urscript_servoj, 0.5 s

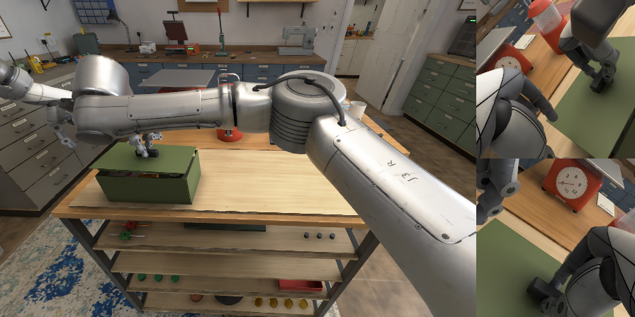R joints 107 4 -75 79 67 -90 99, 590 281 991, -3 3 -100, 100 -2 -3, 2, tips 16 37 134, 18 62 135, 7 48 68, -11 46 60. L joints 47 96 -24 119 101 -67 13, 560 407 1045, 0 0 -100, -88 48 0, 32, tips 13 -18 134, 16 -84 135, 7 -47 80, -11 -43 72. Torso joints 582. Base. Head 3 36. Camera 143 8 1302, 81 3 -59, 5 -100 0
servoj([1.8649, 0.0645, -1.3032, 1.3853, 1.1726, -1.5708, 1.7336]) # right
rq_move(249) # right
set_thumb([0.016, 0.037, 0.134]) # right
set_index([0.018, 0.062, 0.135]) # right
set_middle([0.007, 0.048, 0.068]) # right
set_ring([-0.011, 0.046, 0.060]) # right
servoj([0.8188, 1.6841, -0.4203, 2.0759, 1.7597, -1.1698, 0.2224]) # left
rq_move(177) # left
set_thumb([0.013, -0.018, 0.134]) # left
set_index([0.016, -0.084, 0.135]) # left
set_middle([0.007, -0.047, 0.080]) # left
set_ring([-0.011, -0.043, 0.072]) # left
set_torso([0.582])
set_base([0.000, 0.000, 0.0000])
set_head([0.0455, 0.6290])

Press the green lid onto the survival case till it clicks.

servoj([1.8523, 0.0648, -1.3113, 1.3910, 1.1612, -1.5653, 1.7376]) # right
rq_move(255) # right
set_thumb([0.020, 0.067, 0.120]) # right
set_index([0.023, 0.031, 0.119]) # right
set_middle([0.007, 0.048, 0.067]) # right
set_ring([-0.011, 0.045, 0.061]) # right
set_ring([-0.011, -0.043, 0.071]) # left
set_base([0.000, 0.000, -0.0002])
